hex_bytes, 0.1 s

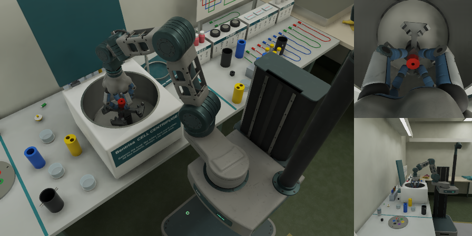R -238 853 797, 0 100 0, 67 0 -74, 44, tips 0 -32 157, 32 0 157, 0 32 157, -32 0 157. Base. Camera 1053, -1 77 64, 100 1 0

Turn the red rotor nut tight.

7FD804804800800800C5B800800800800800800800800800800800800800800800
